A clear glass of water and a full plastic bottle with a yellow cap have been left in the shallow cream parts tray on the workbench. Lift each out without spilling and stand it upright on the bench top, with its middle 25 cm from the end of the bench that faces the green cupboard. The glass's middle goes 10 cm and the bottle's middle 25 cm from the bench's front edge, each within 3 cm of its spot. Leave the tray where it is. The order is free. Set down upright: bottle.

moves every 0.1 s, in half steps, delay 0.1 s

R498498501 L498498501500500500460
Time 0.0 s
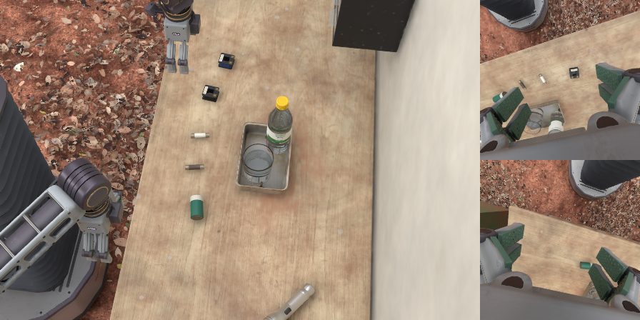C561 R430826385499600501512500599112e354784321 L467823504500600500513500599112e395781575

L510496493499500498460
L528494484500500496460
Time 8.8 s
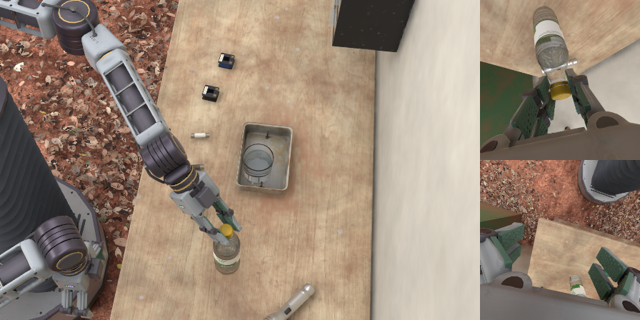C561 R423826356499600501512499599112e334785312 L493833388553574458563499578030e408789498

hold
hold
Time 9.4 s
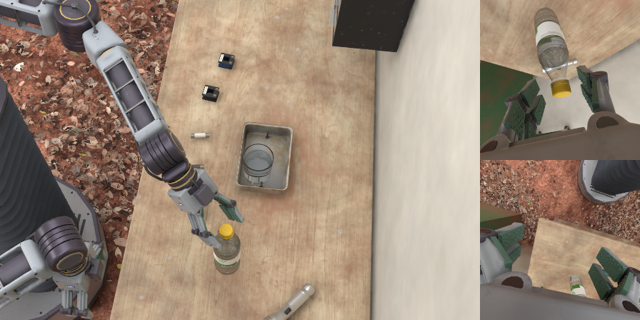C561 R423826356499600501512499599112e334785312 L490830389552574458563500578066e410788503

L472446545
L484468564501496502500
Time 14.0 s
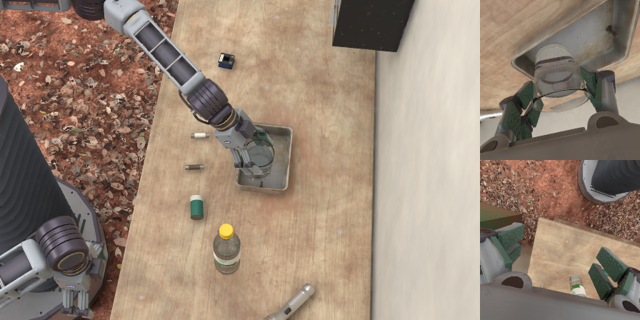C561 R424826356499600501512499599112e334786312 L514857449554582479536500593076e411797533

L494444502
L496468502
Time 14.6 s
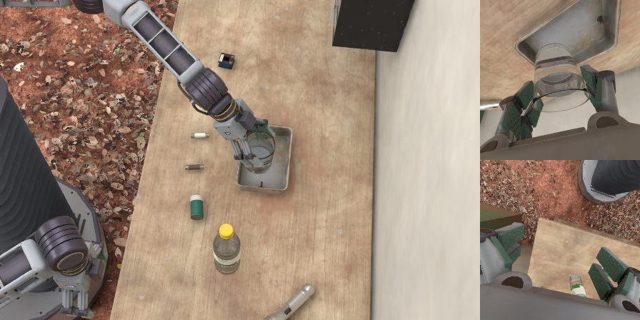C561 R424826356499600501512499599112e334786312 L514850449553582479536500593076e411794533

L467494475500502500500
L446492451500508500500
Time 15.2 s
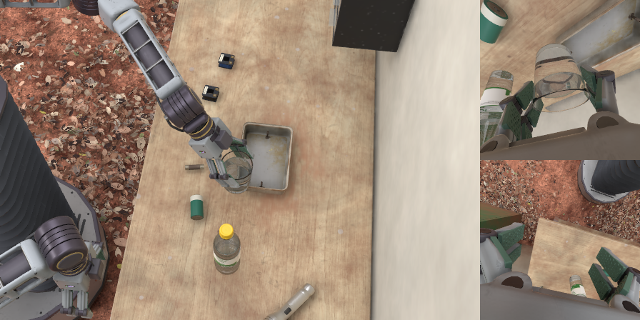C561 R423826356499600501512499599112e334786312 L496850431551582474546500589076e411794532

L418496422498520501500
L419494424498518501500
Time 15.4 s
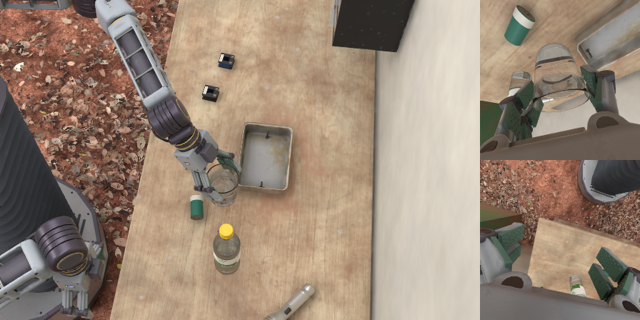C561 R423826356499600501512499599112e334786312 L489850424549582471551500586076e411794531

L418496422500518500500
L417494420500520500500
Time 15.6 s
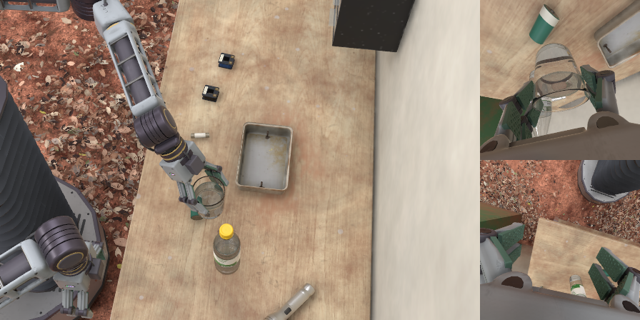C561 R424826356499600501512499599112e334785312 L481850416547582467557500582076e412794528

L418496422500520500500
L420504426500518500500
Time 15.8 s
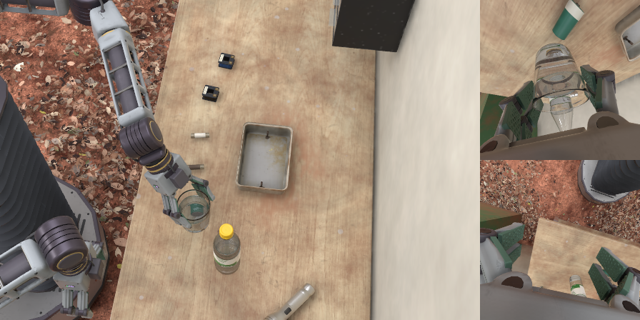C561 R423826356499600501512499599112e334786312 L470850405544582464564500577076e412794522

L424516430500516500500
L439538444497512499500
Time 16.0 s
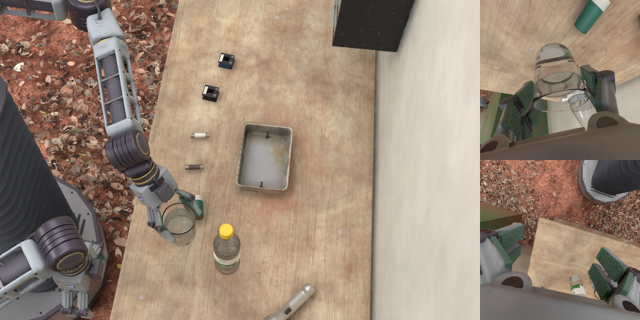C561 R423826356499600501512499599112e334786312 L462852397542582461569500573076e411795517

L457556462497506499500
L478558484500502500500
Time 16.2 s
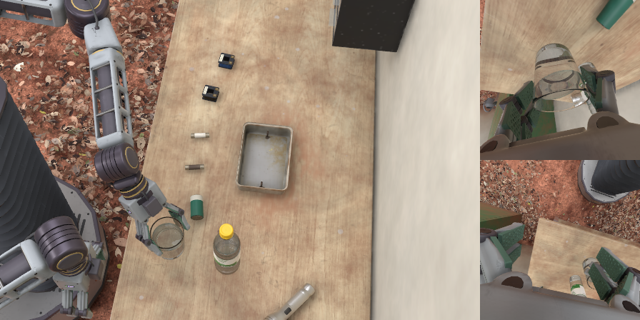C561 R423826356499600501512499599112e334785312 L458857393541582460570500571076e411797515

L490546498
L497530503
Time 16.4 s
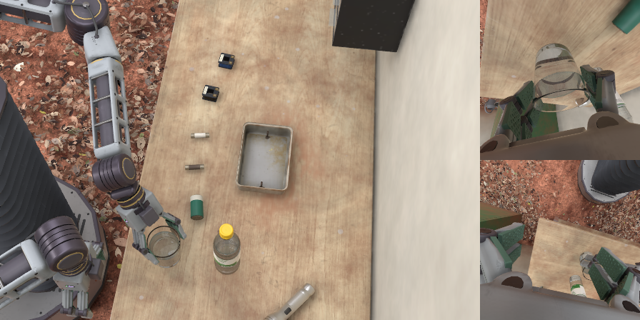C561 R424826356499600501512499599112e335786312 L456865391541582460571500571076e410801513

L498518505
L497504503
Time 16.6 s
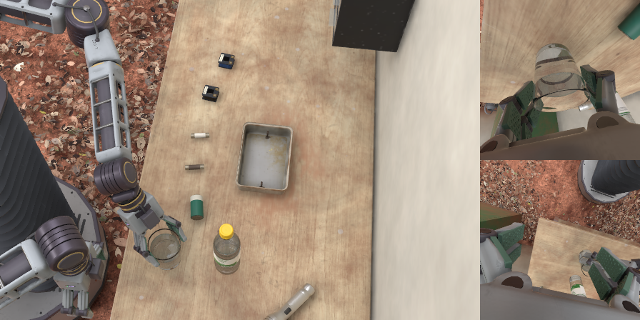C561 R424826356499600501512500599112e335786312 L456867391541582459570500571076e410802512

hold
hold
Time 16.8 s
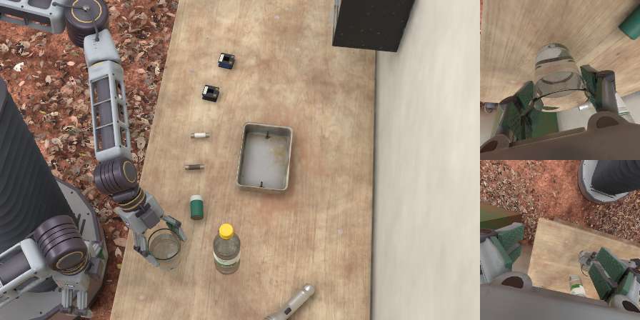C561 R423825356499600501512500599112e335785312 L456867391541582459571500571076e410802513

L497506503502500499513
hold
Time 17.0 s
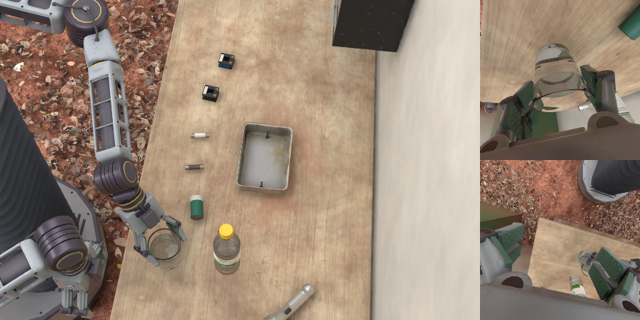C561 R423826356499600501512499599112e335786312 L456867391541581459570500571078e410802513

hold
R497496503
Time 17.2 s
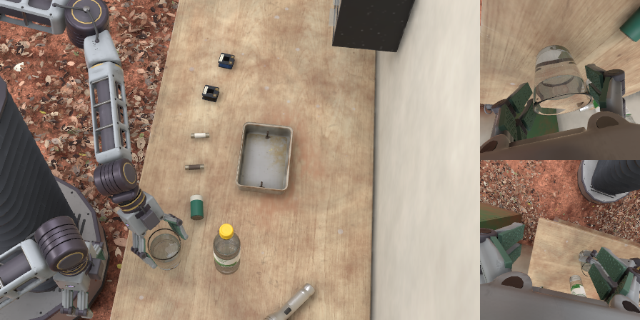C561 R424826356499600501512499599112e335786312 L456868391541582460570500571089e410803512

L495494504500500500516
L488480512
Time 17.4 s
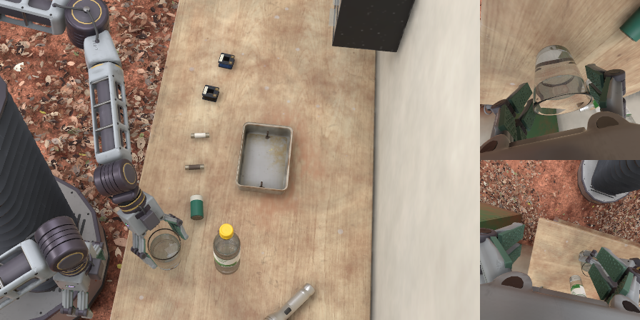C561 R423826356499600501512499599112e335786312 L456868391541582460571499571092e410802512

L481460521
L473432529
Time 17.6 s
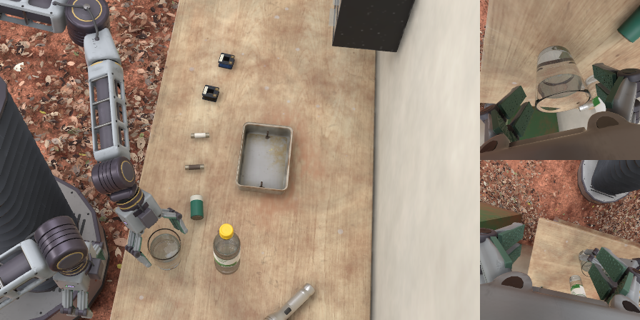C561 R423826356499600501512499599112e335786312 L455865393541582460570499571106e410802513

L466414532
L472402525e505464531
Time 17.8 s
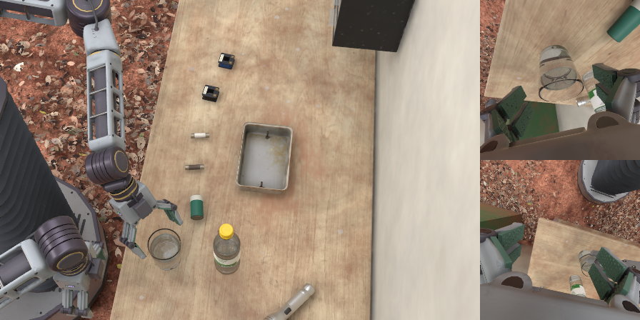C561 R423826356499600501512499599112e335786312 L451855396541581459570499571105e411796520

L481404517501500502500
L489424509
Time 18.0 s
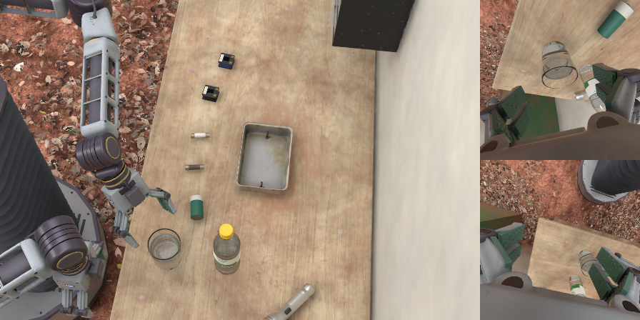C561 R423826356499600501512499599112e334785312 L449848398541581459570500571105e412794522

L493448505
L497472503
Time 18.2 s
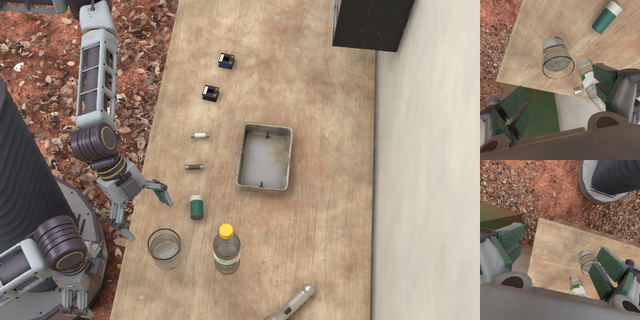C561 R423826356499600501512499599112e334785312 L448840399541582460570500571105e412790523

hold
hold
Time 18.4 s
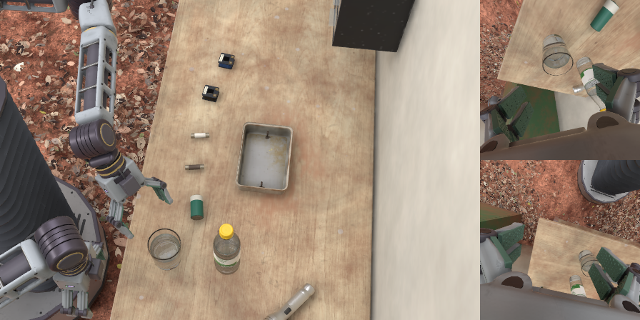C561 R423826356499600501512499599112e334785312 L449839399541582460570500571105e412789523

hold
hold
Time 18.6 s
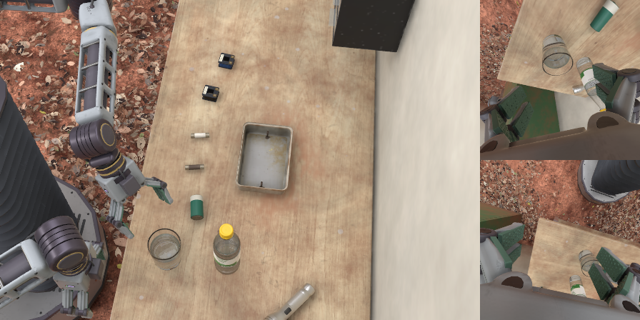C561 R423826356499600501512499599112e334785312 L449839399541582460570500571105e412789523

hold
hold
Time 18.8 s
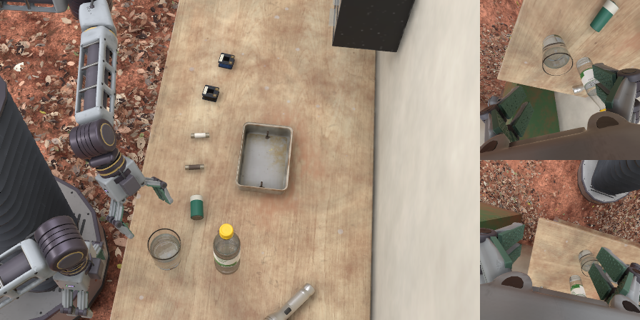C561 R423826356499600501512499599112e334785312 L449839399541582460570500571105e412789523

hold
hold
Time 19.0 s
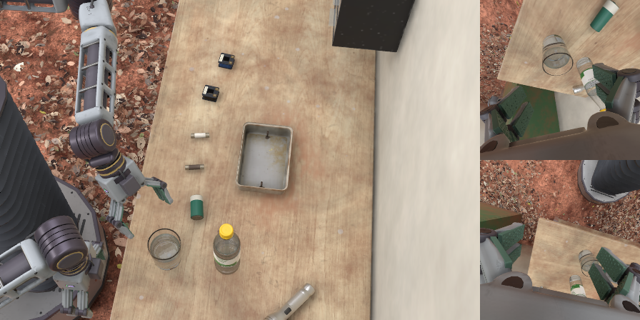C561 R423826356499600501512499599112e334785312 L449839399541582460570500571105e412789523

hold
hold
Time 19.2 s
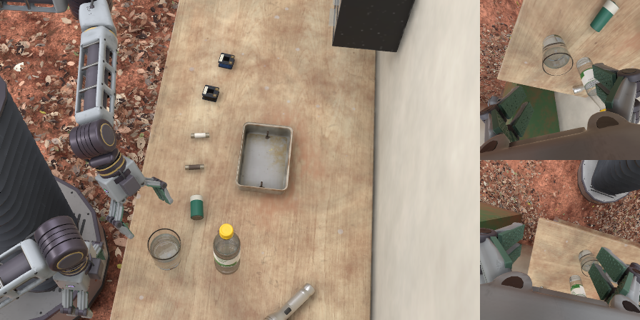C561 R423826356499600501512499599112e334785312 L449839399541582460570500571105e412789523

hold
hold
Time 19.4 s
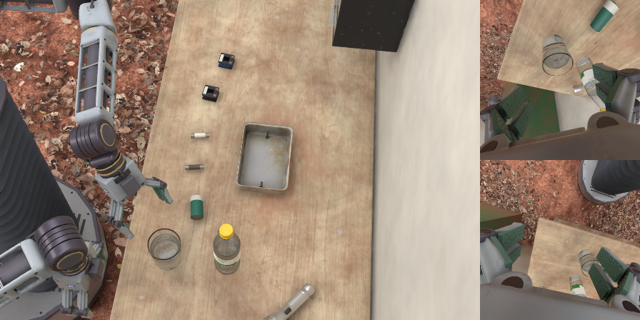C561 R423826356499600501512499599112e334785312 L449839399541582460570500571105e412789523

hold
hold
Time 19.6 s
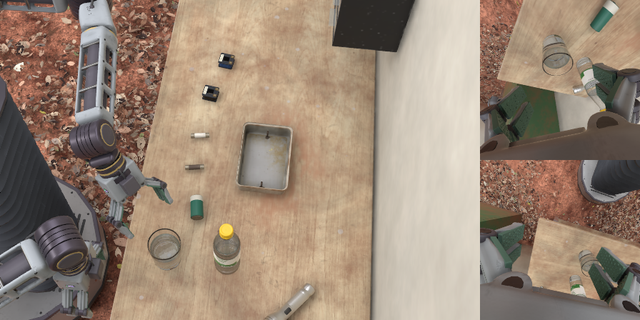C561 R423826356499600501512499599112e334785312 L449839399541582460570500571105e412789523

hold
hold
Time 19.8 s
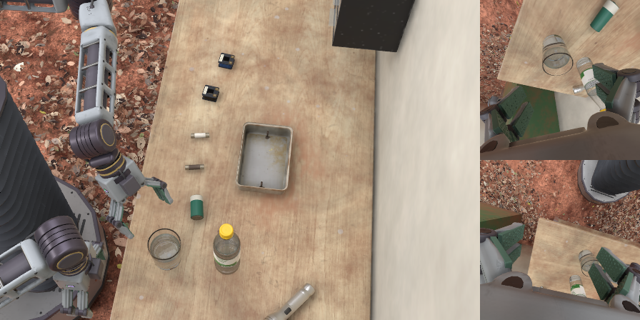C561 R423826356499600501512499599112e334785312 L449839399541582460570500571105e412789523

done
